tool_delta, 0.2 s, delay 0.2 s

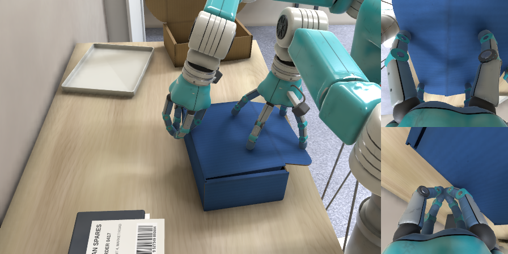R -26 495 631, -30 95 -4, 18 1 -98, 6, tips 0 -10 122, 5 0 122, 0 9 122, -6 0 123. L 159 488 633, -15 99 -1, -57 -9 -82, 126, tips 0 77 121, 77 0 121, 0 -77 121, -77 0 121. Base. Camera 573, 0 61 79, 100 0 0

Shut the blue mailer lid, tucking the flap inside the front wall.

R501500503500500500494t500503499i497500498m500495498r505500498 L500499516480480501500t500500500i500500500m500500500r500500499 B500500500
